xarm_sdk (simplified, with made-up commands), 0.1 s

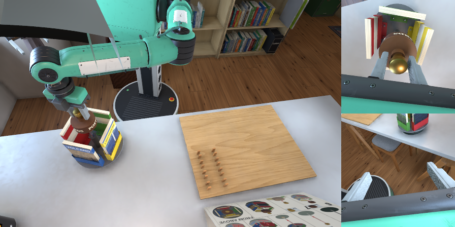R 383 -367 257, 34 79 -51, 91 -41 -4, 110. L 693 53 272, -1 2 -100, -3 100 2, 39. Base. Camera 981 427 790, -58 -12 -80, -25 97 3
right.set_servo_cartesian([382.5, -366.9, 257.0, -175.6, -59.3, 61.9])
right.set_gripper_position(850)
left.set_servo_cartesian([693.2, 53.4, 272.1, 179.1, -0.3, -178.1])
left.set_gripper_position(300)
base.move(0.0, 0.0, 0.0)

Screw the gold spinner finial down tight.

right.set_servo_cartesian([382.5, -366.8, 257.2, -175.8, -59.2, 62.0])
left.set_servo_cartesian([693.2, 53.3, 272.1, 179.1, 0.1, -149.6])
base.move(-0.1, 0.2, 0.0)
